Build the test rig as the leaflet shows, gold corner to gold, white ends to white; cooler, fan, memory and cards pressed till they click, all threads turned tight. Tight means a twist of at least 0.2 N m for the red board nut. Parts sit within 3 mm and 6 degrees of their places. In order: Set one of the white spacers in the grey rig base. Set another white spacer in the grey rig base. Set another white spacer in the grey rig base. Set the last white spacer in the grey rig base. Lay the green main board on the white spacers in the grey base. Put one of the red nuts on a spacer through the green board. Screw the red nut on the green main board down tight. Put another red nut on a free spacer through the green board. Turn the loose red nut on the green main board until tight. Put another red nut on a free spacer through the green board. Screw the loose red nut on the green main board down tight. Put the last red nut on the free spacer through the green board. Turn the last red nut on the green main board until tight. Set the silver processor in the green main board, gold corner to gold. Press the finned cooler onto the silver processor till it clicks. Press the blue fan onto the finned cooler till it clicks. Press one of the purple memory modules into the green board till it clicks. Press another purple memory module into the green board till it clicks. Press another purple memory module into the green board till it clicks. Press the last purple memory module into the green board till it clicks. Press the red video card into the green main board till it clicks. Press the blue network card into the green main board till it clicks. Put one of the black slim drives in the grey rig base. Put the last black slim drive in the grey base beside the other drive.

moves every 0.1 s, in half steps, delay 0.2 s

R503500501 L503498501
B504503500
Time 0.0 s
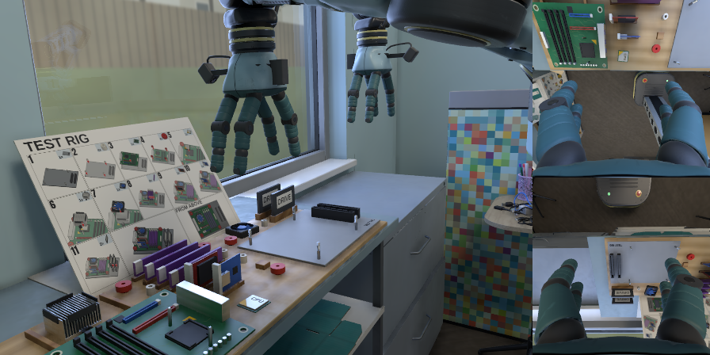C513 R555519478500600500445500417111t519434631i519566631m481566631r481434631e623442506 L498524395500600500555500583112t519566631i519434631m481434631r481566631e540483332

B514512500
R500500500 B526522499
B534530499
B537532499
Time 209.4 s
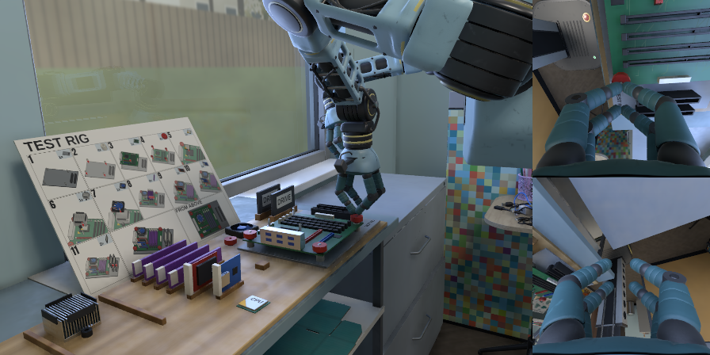C513 R555552550521593469583500556023t519480631i519519631m481519631r481481631e614488539 L547569476503600506410500543000t519507628i519495627m481494628r481506628e519468418

L508510492500558500500
L512510488500608500500t500506502i500493502
L515510485502636499500t500507502
L514510481502648499500t500508503i500492503
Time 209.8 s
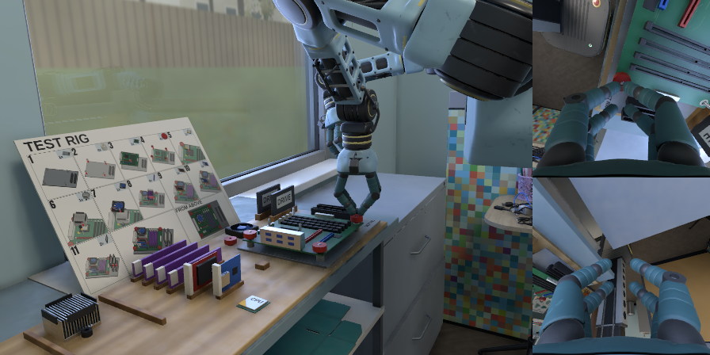C513 R555552550521593469583500556023t519480631i519519631m481519631r481481631e614488539 L547569476502600506408500540002t519509629i519491629m481487631r481513631e518469418

L510510478502650499500t499508503i500491503
L506510478501652497500t499509504i500491504
L501510476501652497500i500491504e479538491
L498510475499652498500t500509504i500491504e480532489
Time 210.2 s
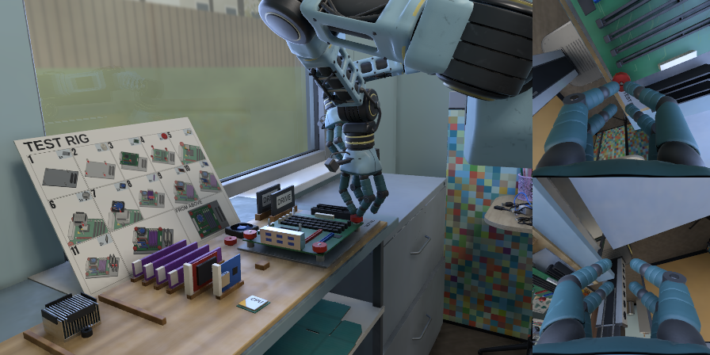C513 R555552550521593469583500556023t519480631i519519631m481519631r481481631e614488539 L549569473506600503466499594005t519510630i519489629m481486631r481514631e513474416

L494512476499652498500t500510503i500491503e484530492
L489512479499652498500t500499499i500490503e486528493
L485512480498652496500t500495498i500490504e485528491
L480510484498652496500e489526494
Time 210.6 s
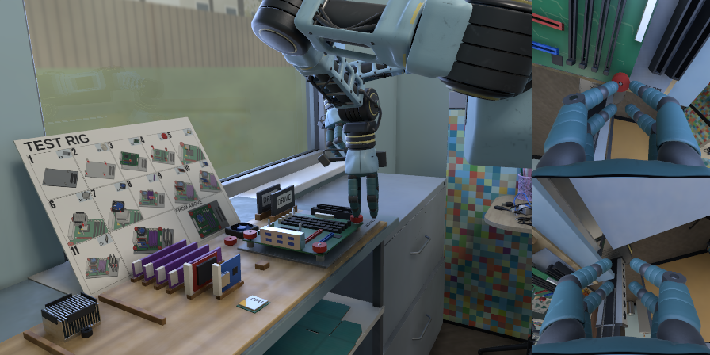C513 R555552550521593469583500556023t519480631i519519631m481519631r481481631e614488539 L549569470505600497548500588015t518520633i519488630m481486631r481514631e511478414

L479510487498652496500i500490505e488522492
L477510492498652496500i500489505e491520495
L477510497499650498500i500488505
L478512500497650499500
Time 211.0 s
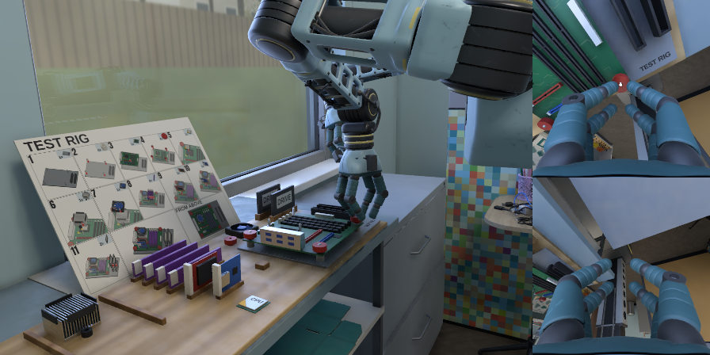C513 R555552549521593469583500556023t519480631i519519631m481519631r481481631e614488539 L546569468501600494598501522009t518514631i519489630m481486631r481514631e510480413

L479512507497652499500i500486505
L480510510497652499500
L484512513497652499500i500485505
L490510517498650501500i500484506e503510507
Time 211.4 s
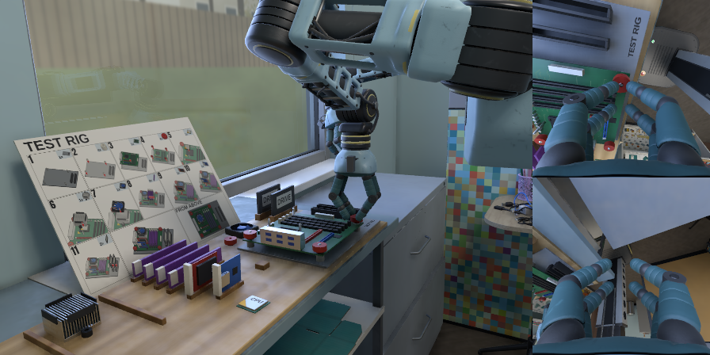C513 R555552549521593469583500556023t519480631i519519631m481519631r481481631e614489539 L543569468496600495581501441008t518514631i519490630m481486631r481514631e508482412

L492510518498650501500i500483506
L498510516499626503500t500499500
L500512511499582503500i500482505
Li500482505
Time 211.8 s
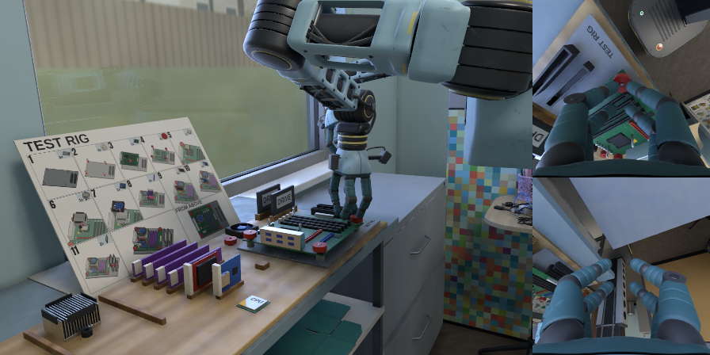C513 R555552549521593469583500556023t519480631i519519631m481519631r481481631e614488539 L541569471494600500510501401008t518514631i519489630m481486631r481514631e508483412

Li500501499
Lt500501501i500510497
Li500512496
L497508499t500503501i500507497m500498500r500502500
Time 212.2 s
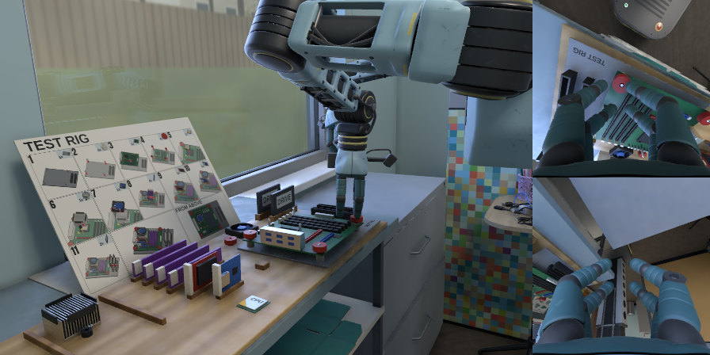C513 R555552550521593469583500556023t519480631i519519631m481519631r481481631e614488539 L541570473493600501485500401021t518513631i519476635m481486631r481514631e508484413

L497502499
L498496496501492502500t500504501
L500494489501452502500
L501494482500408500500
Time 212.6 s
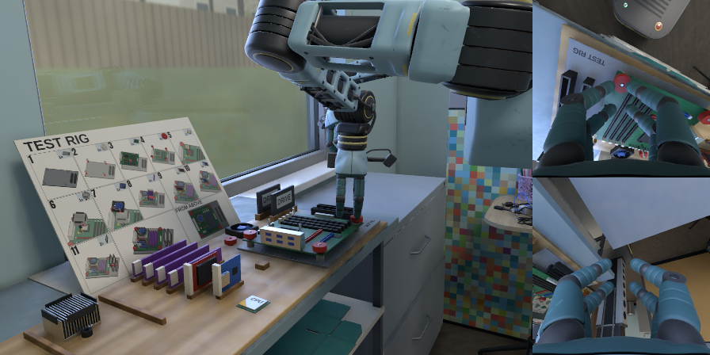C513 R555552550521593469583500556023t519480631i519519631m481519631r481481631e614489539 L541569473493600501485500401013t519514631i519485631m481485631r481515631e508483413

L506496478500372500500
L508498477500356500500t500499500e503492503
L513500479498350501500
L515500483498350501500
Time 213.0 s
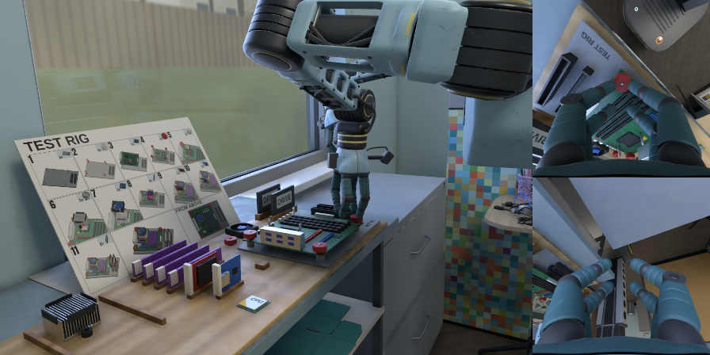C513 R555552550521593469583500556023t519480631i519519631m481519631r481481631e614488539 L541569470494600497536500407016t519517632i519485631m481484631r481516631e508482412

L518500486500348500500
L521500489500348500500
L523500493500348500500e507490506
L523500497500348500500
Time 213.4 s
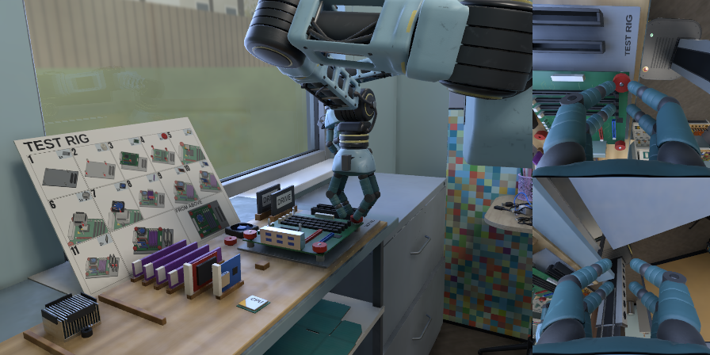C513 R555552550521593469583500556023t519480631i519519631m481519631r481481631e614488539 L544569468498600493594499466015t519516632i519485631m481484631r481516631e509481412

L521500504498348501500
L521498509500348500500
L516498513500348500500
L512500514500350500500e512480508
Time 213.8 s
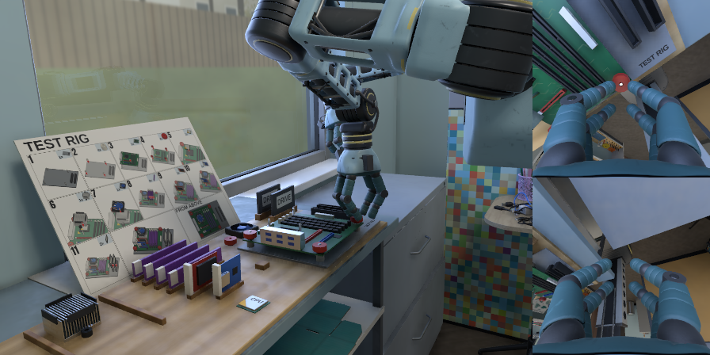C513 R555552550521593469583500556023t519480631i519519631m481519631r481481631e614488539 L547569468504600494587500550015t519516632i519485631m481484631r481516631e510479413

L509500516500350500500e515476509
L506500519500348500500e521474515
L500498520500348500500
L495498519500348500500t500498500i500501500m500501500r500499500
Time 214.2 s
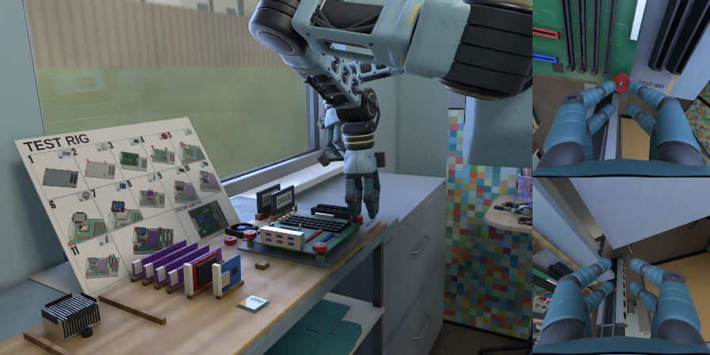C513 R555552550521593469583500556023t519480631i519519631m481519631r481481631e614488539 L549569471507600499518500598015t519516632i519485631m481484631r481516631e512475415

L490500517500348500500t500493498i500509497m500509497r500490497
L486500514500348500500t500498500i500501500m500501500r500499500
L482500510500348500500m500501500r500499500
L482500508500356500500r500503501
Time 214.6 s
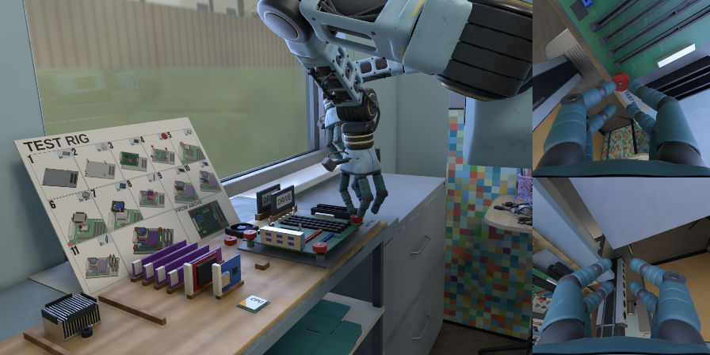C513 R555552550521593469583500556023t519480631i519519631m481519631r481481631e614488539 L549569475505600505437500577009t519512631i519487630m481488630r481512630e517470417

L486506504500396500500t500501500
L494510500500450500500
L505510496500526500500
L513510490500588500500
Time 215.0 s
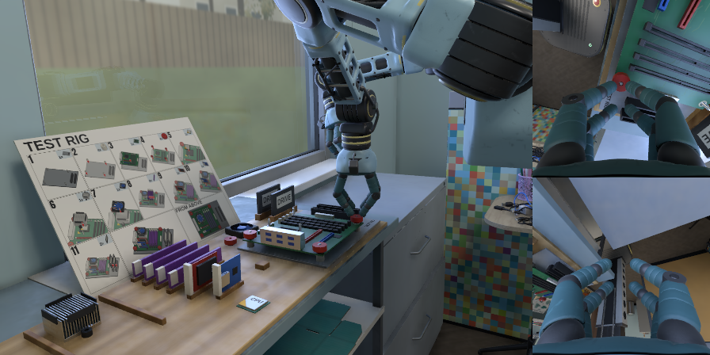C513 R555552550521593469583500556023t519480631i519519631m481519631r481481631e614488539 L546569477501600507401500516010t518513631i519486631m481487631r481513631e521466419

L518510486502628499500
L517510484502646499500i500500501e469538489
L515510479502652499500
L512508478499654498500t500502501
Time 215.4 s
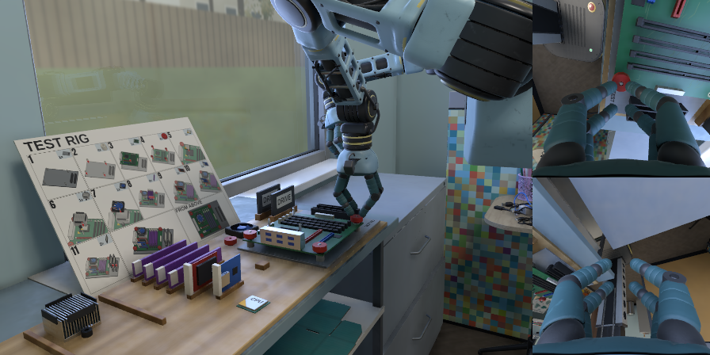C513 R555552550521593469583500556023t519480631i519519631m481519631r481481631e614488539 L548570476503600506418499557010t519513631i519487630m481487631r481513631e517470417

L507510475499656498500i500499501
L501510476499656498500
L496510476501654497500i500499501
L490510476501654497500
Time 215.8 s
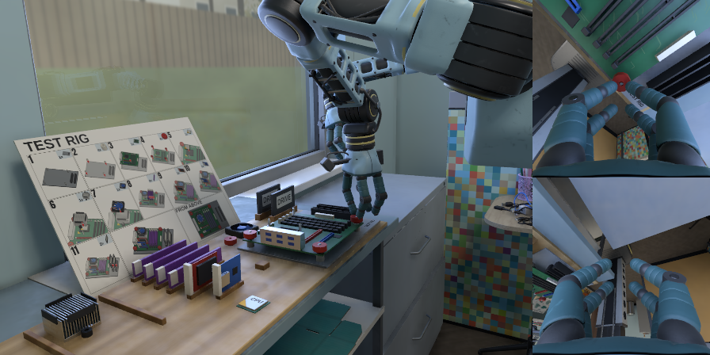C513 R555552550521593469583500556023t519480631i519519631m481519631r481481631e614488539 L550570472506600501490500599010t519513631i519487631m481487631r481513631e513475416

L487510479501654497500e485526491
L483510481499656498500
L479508487499656498500
L477510492499656498500t500503501i500498502
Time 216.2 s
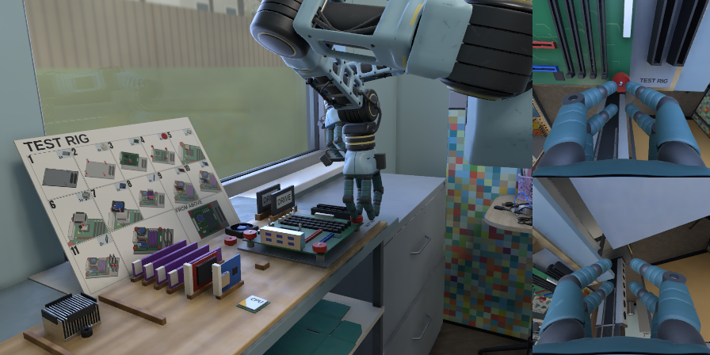C513 R555552549521593469583500556023t519480631i519519631m481519631r481481631e614489539 L548570469505600496569500572010t518513631i519487631m481487631r481513631e510479414

L477510497499654498500
L478510498499654498500
L480510504497654499500e500514504
L482510508498656501500t501502501
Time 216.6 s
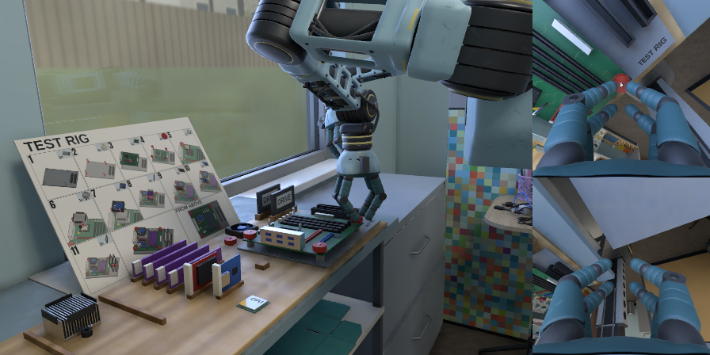C513 R555552549521593469583500556023t519480631i519519631m481519631r481481631e614489539 L545570468500600494600500494010t518514631i519488631m481487631r481513631e509481413

L486510512498656501500i500496502
L489510515498654501500
L492510518498654501500i500495502
L496510517498646501500t500501501
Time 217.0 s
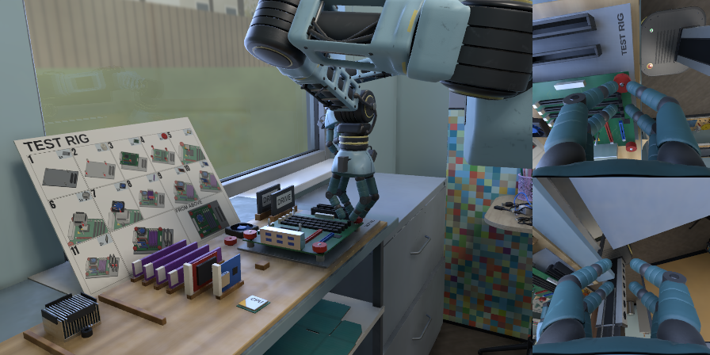C513 R555552550521593469583500556023t519480631i519519631m481519631r481481631e614488539 L541570469495600496560500420010t519514631i519488631m481487631r481513631e508482413

L498510512501606502500i500494502
L500510506501560502500
hold
Li500493502
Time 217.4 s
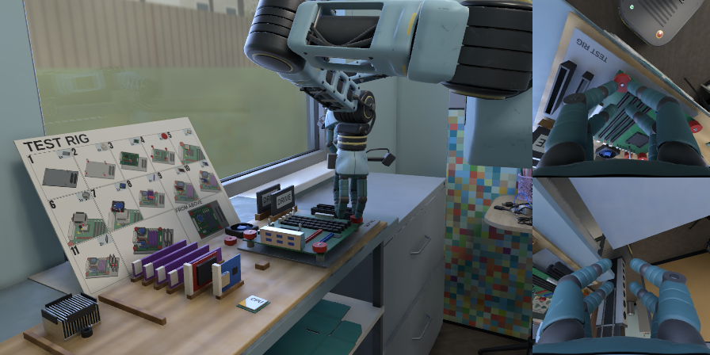C513 R555552550521593469583500556023t519480631i519519631m481519631r481481631e614488539 L541570472493600500492500400010t519514631i519488631m481487631r481513631e508484412

L499510498t500500501
hold
L499506498t500503501i500490502m500497500r500502500
L499498498
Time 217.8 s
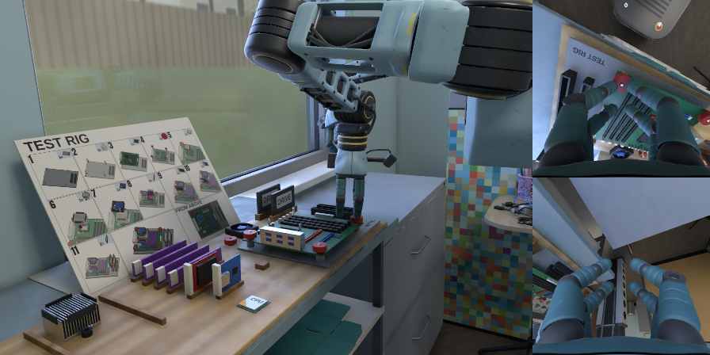C513 R555552550521593469583500556023t519480631i519519631m481519631r481481631e614488539 L541570473494600501486500401010t519514631i519487631m481487631r481513631e508484412

L498496496501476502500i500490502e503490501
L499496487501430502500t500504501i500499500
L502496480500388500500i500504499
L507496475500362500500
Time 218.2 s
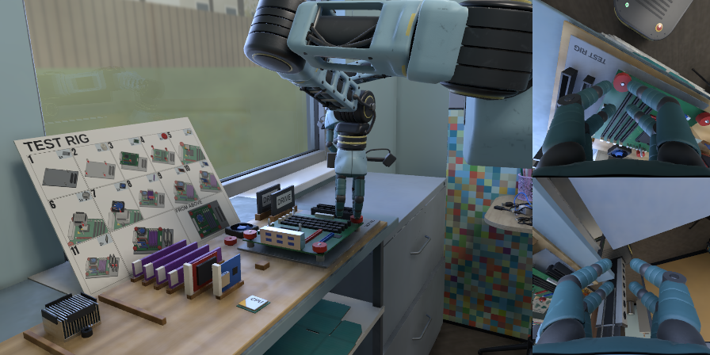C513 R555552550521593469583500556023t519480631i519519631m481519631r481481631e614488539 L541569472493600500499500400021t519516632i519479633m481484631r481515631e508483413

L510498478500352500500t500499499i500504499e503492503
L516500480498348501500t500498499i500503499e507490506
L517500484498348501500
L521500487500346500500
